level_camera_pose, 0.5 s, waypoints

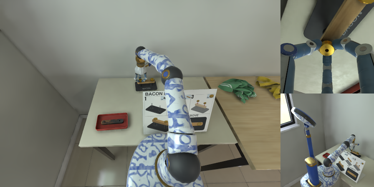R 1 650 657, -1 100 0, 13 0 -99, 22, tips 0 -20 146, 16 9 145, -17 10 145. Base. Head -1 52. Camera 1595, 0 79 62, 100 0 0
R500662414499600500513500401022t500500500i500500500m500500500 B500500500 E500500

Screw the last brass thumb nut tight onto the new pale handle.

R500663414499600501482500402008t500510496i487493494m512492494 E499500
